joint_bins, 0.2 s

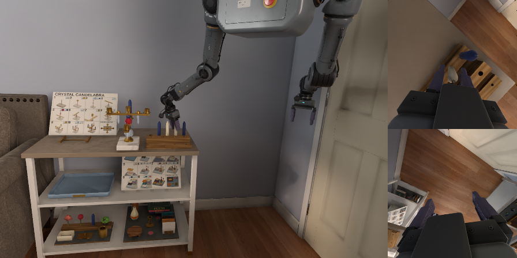R joints 25 -10 -21 60 -2 -86 26, 533 -33 948, 0 0 -100, 0 -100 0, 94. L joints 22 15 98 51 13 -68 -119, 242 658 823, 34 -6 -94, -18 -98 0, 38. Torso joints 659. Base. Camera -938 -453 1225, 75 61 -24, 64 -77 5

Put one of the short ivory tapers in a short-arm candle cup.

128 128 128 128 128 128 128 255 128 127 129 130 127 129 127 32 128 128 128 128
